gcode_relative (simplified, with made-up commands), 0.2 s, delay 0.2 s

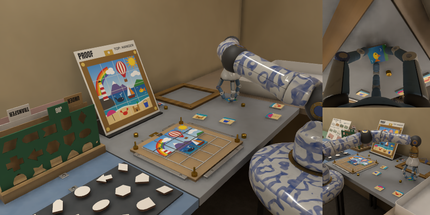R 587 -304 842, 0 0 -100, -94 -34 0, 46, tips 0 -29 147, 27 16 147, -27 16 147. Base. Camera -178 769 1321, 71 -59 -37, -66 -75 -6

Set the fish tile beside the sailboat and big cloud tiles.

G91 G1 X-8.0 Y16.6 Z16.9 A0.0 B0.1 C4.0 S30.6
